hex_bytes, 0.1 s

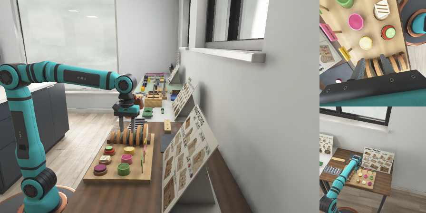R -152 390 956, -1 100 0, -98 -1 19, 44. Base. Camera 520, 0 27 96, 100 -1 0

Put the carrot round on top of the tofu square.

7547147EF7FD80484B9A4800800800
